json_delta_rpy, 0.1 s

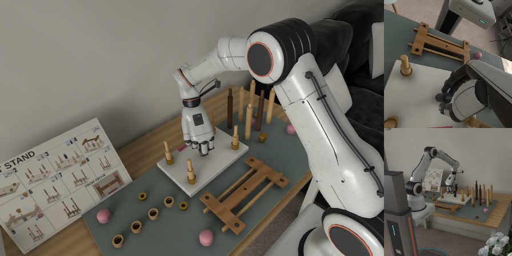R 622 -81 107, 29 -13 -95, -87 38 -32, 24, tips 21 42 177, 34 88 177, 8 88 178, -14 61 80, -31 59 72. Base. Camera 84 351 781, 62 -45 -65, -65 -76 -9

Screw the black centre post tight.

{"arm": {"position": {"x": -0.3, "y": -0.4, "z": -0.1}, "rotation": {"roll": 0.0, "pitch": -0.1, "yaw": 0.5}, "grip": 0.08, "thumb": {"thumb_x": 0.0, "thumb_y": -4.2, "thumb_z": 1.4}, "index": {"index_x": 0.5, "index_y": 1.6, "index_z": -0.4}, "middle": {"middle_x": 0.0, "middle_y": 4.0, "middle_z": 0.9}}}
